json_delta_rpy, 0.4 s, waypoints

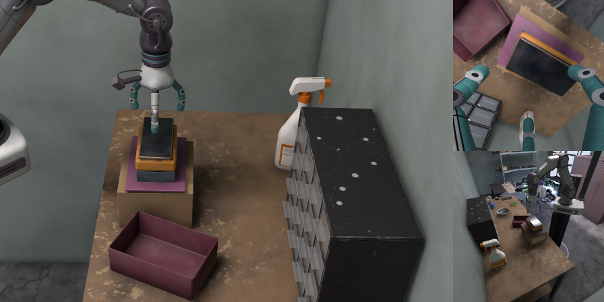R 358 -238 282, 0 0 -100, 72 69 0, 98, tips 0 -56 123, 48 28 123, -48 28 123. Camera -407 -1090 1056, 61 51 -61, 68 -73 6

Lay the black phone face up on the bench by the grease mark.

{"arm": {"position": {"x": 0.3, "y": 2.4, "z": -61.6}, "grip": 0.83, "thumb": {"thumb_x": 0.0, "thumb_y": -0.2, "thumb_z": 0.0}, "index": {"index_x": 0.5, "index_y": 0.4, "index_z": -0.3}, "middle": {"middle_x": -0.5, "middle_y": 0.4, "middle_z": -0.3}}}
